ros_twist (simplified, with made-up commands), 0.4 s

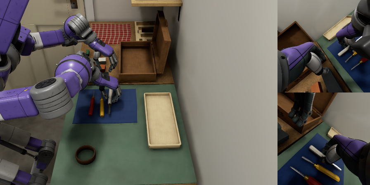R 508 48 877, 0 0 -100, 99 10 0, 11, tips 16 35 125, 20 61 126, 4 60 125, -12 58 122. L 482 176 936, -1 -5 -100, -99 15 0, 32, tips 15 -24 124, 21 -70 125, 4 -70 125, -12 -71 122. Base. Camera 593 -787 1634, 3 75 -66, 100 -3 2

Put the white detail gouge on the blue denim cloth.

right_twist: {linear: {x: -0.001, y: -0.001, z: -0.020}, angular: {x: 0.01, y: -0.01, z: 0.01}}
right_gripper: {position: 0.000}
right_thumb: {thumb_x: 0.000, thumb_y: 0.000, thumb_z: 0.000}
right_index: {index_x: 0.000, index_y: 0.000, index_z: 0.000}
right_middle: {middle_x: 0.000, middle_y: 0.000, middle_z: 0.000}
right_ring: {ring_x: 0.000, ring_y: 0.000, ring_z: 0.000}
left_twist: {linear: {x: 0.000, y: 0.000, z: 0.000}, angular: {x: 0.00, y: 0.00, z: 0.00}}
left_gripper: {position: 0.032}
left_thumb: {thumb_x: 0.000, thumb_y: 0.000, thumb_z: 0.000}
left_index: {index_x: 0.000, index_y: 0.000, index_z: 0.000}
left_middle: {middle_x: 0.000, middle_y: 0.000, middle_z: 0.000}
left_ring: {ring_x: 0.000, ring_y: 0.000, ring_z: 0.000}
cmd_vel: {linear: {x: 0.000, y: 0.000}, angular: {z: 0.000}}
